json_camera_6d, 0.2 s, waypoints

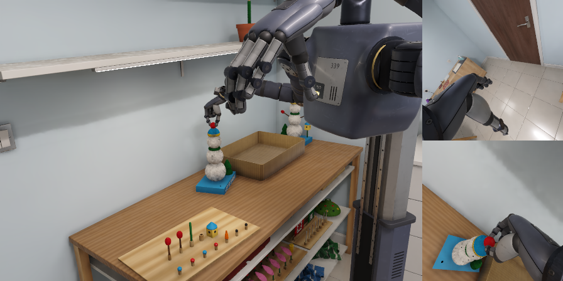R 8 -80 1611, 4 95 30, -83 -14 54, 9, tips 15 29 124, 16 62 125, 6 44 68, -10 41 60, -21 40 55. L 84 -58 467, 5 95 31, 95 -14 29, 96, tips 15 12 123, 21 -106 124, 4 -106 125, -13 -107 122, -28 -104 102. Camera 1489, -5 -95 -30
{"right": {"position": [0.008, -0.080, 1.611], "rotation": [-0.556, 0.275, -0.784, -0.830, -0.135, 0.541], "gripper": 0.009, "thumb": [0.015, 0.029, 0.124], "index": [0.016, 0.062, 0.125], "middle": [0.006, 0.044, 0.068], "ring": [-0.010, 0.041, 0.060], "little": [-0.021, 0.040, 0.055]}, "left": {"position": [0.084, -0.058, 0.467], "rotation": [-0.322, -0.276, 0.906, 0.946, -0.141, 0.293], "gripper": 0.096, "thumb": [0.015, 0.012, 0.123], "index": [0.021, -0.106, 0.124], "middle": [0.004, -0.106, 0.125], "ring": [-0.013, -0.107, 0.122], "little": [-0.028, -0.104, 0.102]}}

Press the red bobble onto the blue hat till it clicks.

{"right": {"position": [0.009, -0.065, 1.616], "rotation": [-0.565, 0.281, -0.775, -0.823, -0.133, 0.552], "gripper": 0.000, "thumb": [0.019, 0.066, 0.108], "index": [0.022, 0.028, 0.107], "middle": [0.006, 0.044, 0.064], "ring": [-0.010, 0.042, 0.057], "little": [-0.021, 0.041, 0.053]}, "left": {"position": [0.083, -0.058, 0.468], "rotation": [-0.322, -0.274, 0.906, 0.946, -0.142, 0.293], "gripper": 0.096, "thumb": [0.015, 0.012, 0.123], "index": [0.021, -0.106, 0.124], "middle": [0.004, -0.106, 0.125], "ring": [-0.013, -0.107, 0.122], "little": [-0.028, -0.104, 0.102]}}
